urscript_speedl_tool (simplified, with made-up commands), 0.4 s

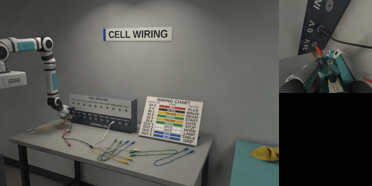R -569 575 1784, 19 70 68, -72 57 -39, 16, tips 0 28 98, 4 -3 139, -7 -11 122, -6 1 139, -26 -8 109. Base. Camera 643, 0 20 98, 100 -1 0

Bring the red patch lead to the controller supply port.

speedl(in_tool([0.001, -0.015, 0.008, 0.00, 0.00, 0.00]), a=5)
rq_move(227)
set_thumb([0.000, 0.000, 0.000])
set_index([0.000, 0.000, 0.000])
set_middle([0.000, 0.000, 0.000])
set_ring([0.000, 0.000, 0.000])
set_little([0.000, 0.000, 0.000])
set_base([0.000, 0.000, 0.000])
